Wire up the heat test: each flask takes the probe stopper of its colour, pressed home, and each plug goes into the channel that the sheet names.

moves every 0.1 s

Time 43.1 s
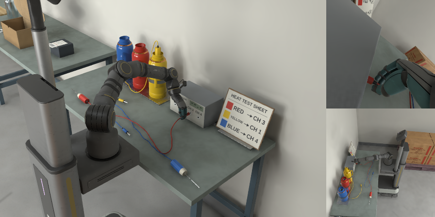C532 R526756643505600502539500408009t513529605i518550605m504550606e455682618

Rt500505500i500495500m500494499
Rt500505500i500495500m500493499
Rt500500499i500495500m500493499
Rt500500499i500494500m500493499
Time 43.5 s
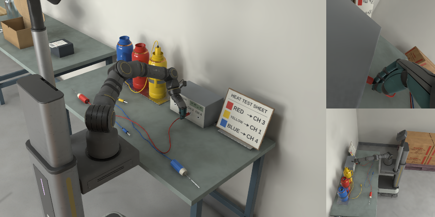C532 R526756643505600502539500408003t513530605i518546606m504546607e454682618

Rt500505499i499498499m500497498
Rt501511497i499496497m500496497
Rt501516495i499493496m500495496
R501500501t502517494i499491496m500493496
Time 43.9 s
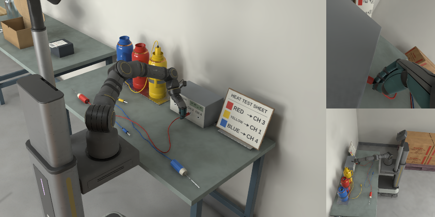C532 R526756644505600502539500408001t512532605i518545605m503545606e454682618

R503500501
R504500502m501494497
R506499504
R507499506
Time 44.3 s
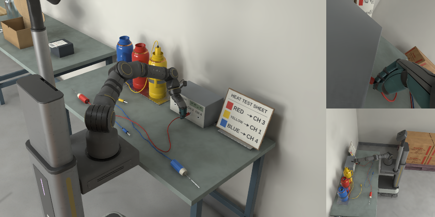C532 R526756644505600502539500408000t512533604i517546605m503545606e455683618

R509498507
R509498508
R508498508
R506499506
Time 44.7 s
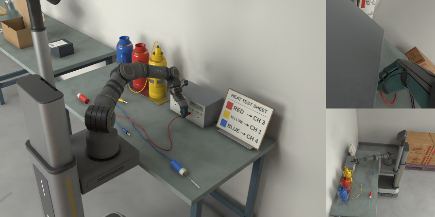C532 R527755645505600502538500408000t511534604i517547606m504545605e457685618

R505500503
R505500502
hold
hold
hold
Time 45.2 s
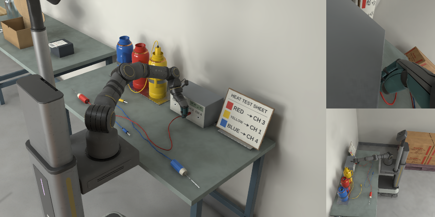C532 R528756646505600502538500408000t511534604i517547606m504545605e458685618

R505499505
R506499507
R507498507
R507498505
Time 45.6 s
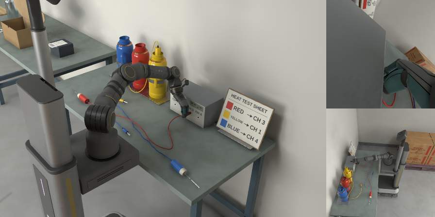C532 R528755646505600501538500408000t510535604i517548606m504545605e459686618

R507498504
R507499503
R506500503
R506501504
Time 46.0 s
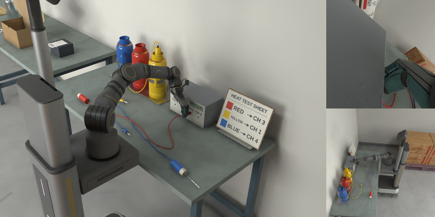C532 R529755646504600502538500408000t510535604i517548606m504544605e459687618

R505500504
R505499504
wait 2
R506498505
R506498506
R507498505
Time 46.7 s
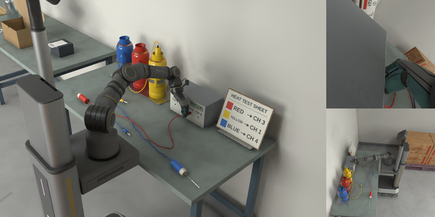C532 R529755647504600501538500408000t510535604i517548606m504545605e460687618

R507498504
R507499503
R507500503
R506500504
R505500505501499499500
hold
R506499504
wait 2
R503499500
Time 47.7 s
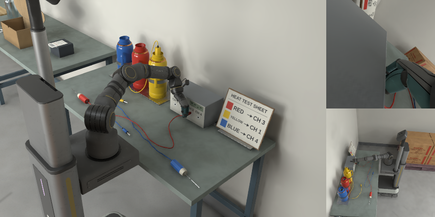C532 R529756647504600502538500408000t510535604i517549606m503545605e460687618

R500500497
R499500497
hold
hold
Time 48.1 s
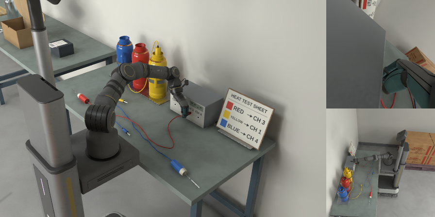C532 R528756646505600502539500408000t511535604i518548606m504545605e458685618

hold
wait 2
Rt502506497i500493497m500499498
Rt502495500i500503499m500507500
Rt502487501i500510500m500513500
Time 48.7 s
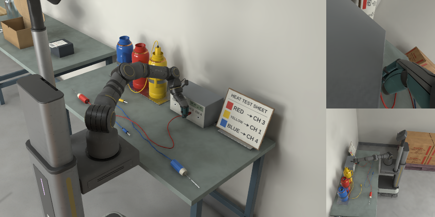C532 R528756646505600502539500408000t511534604i518548606m504545605e458685618

Rt501486501i500510500m500513501
Ri500508500m500509500
Rt500495500i500503500m500503500
Rt500499500
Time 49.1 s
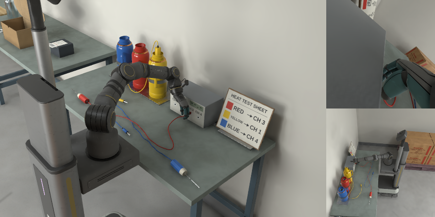C532 R528756646505600502539500408025t513521605i518558605m504559605e458685618

R500498499
R498489496
R494479494
R489471492501496499500
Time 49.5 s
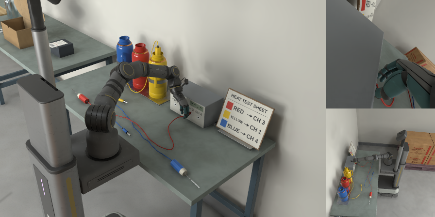C532 R528754646505600502539500408025t513520605i518558606m504559605e457683618

R484468493503492498500
R478469495504487496500
R472471498505482495500
R468476503505479494500
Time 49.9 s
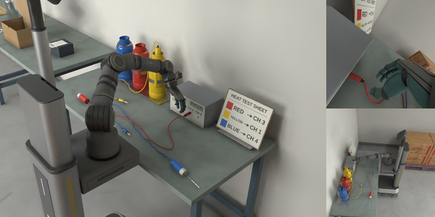C532 R522744644508599507549502413025t513521605i518558606m504559605e446670614

R465479508506477494500
R464483512506477494500
R463485516505476494500
R463488518505476494500
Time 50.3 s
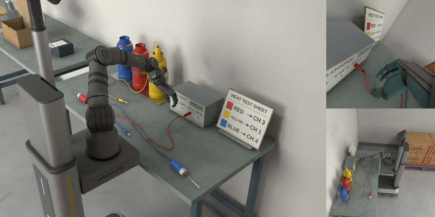C532 R511737648512598516570503428025t513521605i518558606m504559605e433660607

R463490521504476494500
R463491522504476494500
R463492524503476495500
R463493525502476495500
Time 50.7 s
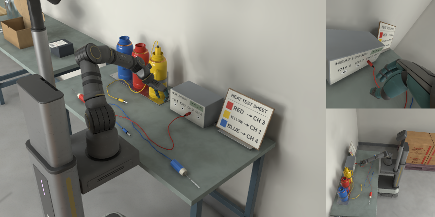C532 R499734655514596524586500449025t513521605i518558606m504559605e424655600

R463494526501476495500
R463496527501475495500
R463497527500475496500
R463498527499475496500
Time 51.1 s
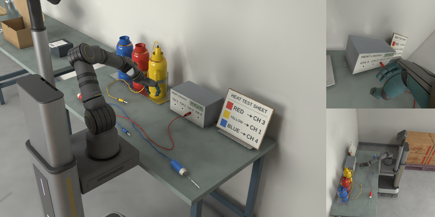C532 R487733663512595528596496474025t513521605i518558606m504559605e419653596

R464498528498475496500
R464499529497476496500
R465500529496476497500
R465501530495476497500
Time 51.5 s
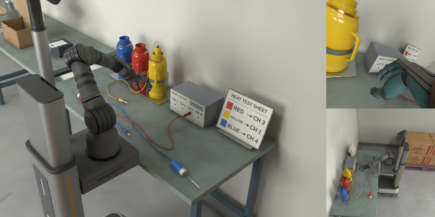C532 R476733672509596528600491500025t513521605i518558606m504559605e416654595

R466502529494476497500
R466503530493476497500
R467505529492476497500
R468506529491476497500
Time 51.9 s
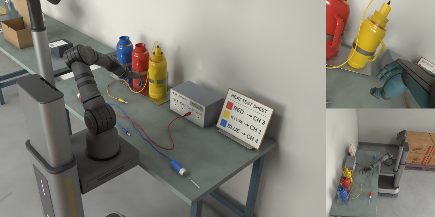C532 R464734682506597522596488526025t513521605i518558606m504559605e415655596

R468507528491477497500
R469509528491477497500
R470511528491477497500
R471513527490477498500
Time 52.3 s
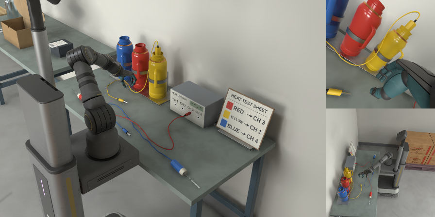C532 R454736690505599513586489551025t513521605i518558606m504559605e417658600

R471515527490477498500
R473518525489478498500
R475521524489478498500
R479525520489478498500
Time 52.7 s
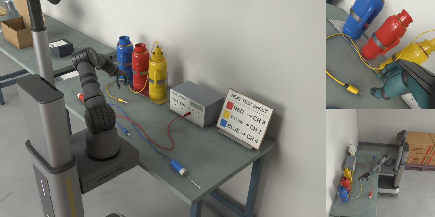C532 R446741697506600504572493569025t513521605i518558606m504559605e420663606

R483527516490480499500
R489528511493485499500
R494526507496491500500
R497519504
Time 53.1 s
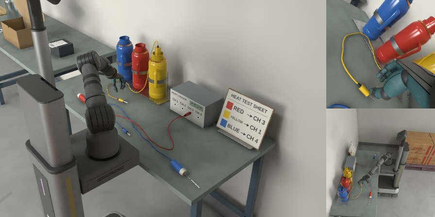C532 R441751702508600494556500583025t513521605i518558606m504559605e423669611

hold
hold
hold
hold
hold
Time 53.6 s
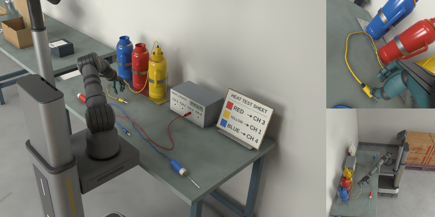C532 R440753703508600494555501583025t513521605i518558606m504559605e423670612

R501499499
R502505499
R503514498
R504524497500501499500
R504529497
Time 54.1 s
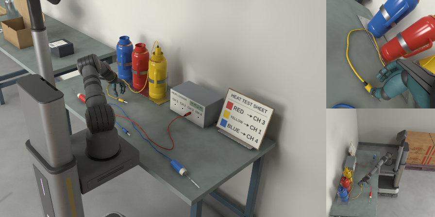C532 R441757703508600494555501583025t513521605i518558606m504559605e422672613

R503528498
R503525498
R502519498
hold
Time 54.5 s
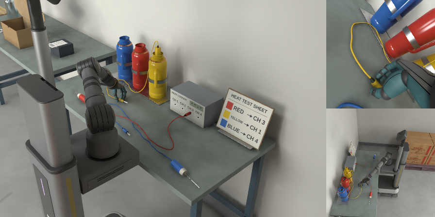C532 R442766702508599494556500583025t513521605i518558606m504559605e421677615

R501505499
hold
hold
Rt500504500i500496500m500497500
Rt500506500i500494500m500495500
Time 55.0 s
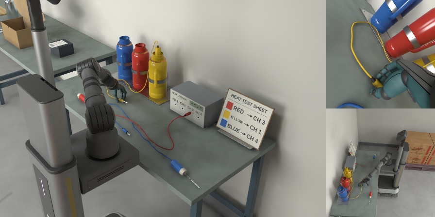C532 R442766702509599494556500583022t513522605i518557606m504557605e421677615

Rm500495500
Rt500505500i500493500m500495500
Rt500505500i500493500m500495500
Rt500505500i500492499m500495500
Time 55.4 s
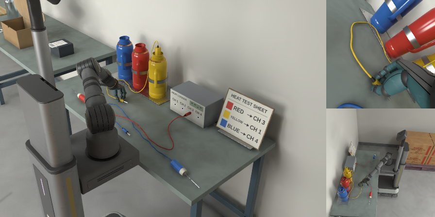C532 R442766702509599495556500583012t513527605i518552607m504552606e421677615

Rt500500499i500493499m500500499
Rt501509497i499493497m500497498
Rt502517494i499489496m500495498
Rt502523491i499486494m500493497
